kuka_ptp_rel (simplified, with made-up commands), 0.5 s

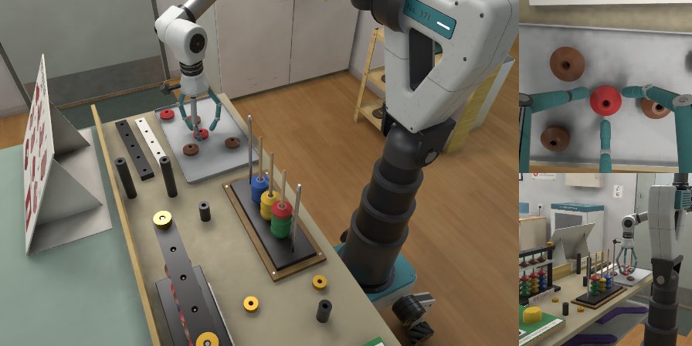R joints 67 84 -88 106 -99 69 -40, 384 -424 29, 0 0 -100, -45 -90 0, 53, tips 0 -33 199, 28 16 199, -28 16 199. Torso joints 363. Base. Camera 607 465 765, -30 -63 -71, -91 42 0

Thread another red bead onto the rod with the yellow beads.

PTP_REL {A1 -0.18, A2 -0.18, A3 -0.01, A4 -0.26, A5 -0.05, A6 -0.18, A7 -0.05}
GRIP(28.6)
SET_thumb({thumb_x 0.0, thumb_y 1.4, thumb_z 0.0})
SET_index({index_x -6.1, index_y -3.0, index_z 0.0})
SET_middle({middle_x 0.8, middle_y -1.0, middle_z 0.1})
